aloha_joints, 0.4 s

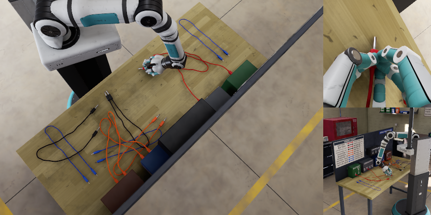R joints -70 77 87 16 60 -65, 123 340 34, -45 -54 -72, -58 78 -23, 2, tips 0 -6 143, 10 -3 144, 4 5 142, -3 13 146, -15 -9 146. Torso joints 932. Base. Camera 759 124 1351, -27 15 -95, 37 93 4
[-1.218, 1.338, 1.520, 0.273, 1.040, -1.135, 0.01, 0.000, -0.006, 0.143, 0.010, -0.003, 0.144, 0.004, 0.005, 0.142, -0.003, 0.013, 0.146, -0.015, -0.009, 0.146, 0.932, 0.000, 0.000, 0.000]

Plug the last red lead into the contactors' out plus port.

[-1.210, 1.348, 1.511, 0.284, 1.050, -1.147, 0.00, 0.000, 0.004, 0.137, -0.007, 0.003, 0.132, -0.005, -0.006, 0.132, 0.006, -0.008, 0.131, 0.004, 0.002, 0.133, 0.932, 0.000, 0.000, 0.000]
